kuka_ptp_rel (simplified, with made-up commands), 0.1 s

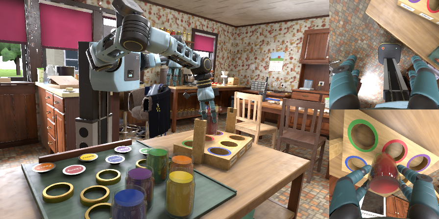R joints 113 38 -121 99 -86 63 142, 542 -164 140, 24 2 -97, -11 99 -1, 51, tips 19 -33 131, 19 34 131, -19 35 131, -19 -35 131. L joints 104 43 -79 129 -70 99 -1, 320 103 258, 0 0 -100, 0 -100 0, 112, tips 19 66 131, 19 -66 131, -19 -66 131, -19 66 131. Torso joints 738. Base. Camera 587 -1066 340, -25 95 -19, 96 27 5

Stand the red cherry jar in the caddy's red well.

R: PTP_REL {A1 -0.29, A2 -1.16, A3 -0.20, A4 0.41, A5 -0.47, A6 -0.51, A7 1.69}
R: GRIP(36.5)
L: PTP_REL {A1 0.03, A2 -0.06, A3 0.01, A4 -0.06, A5 0.03, A6 0.03, A7 0.00}
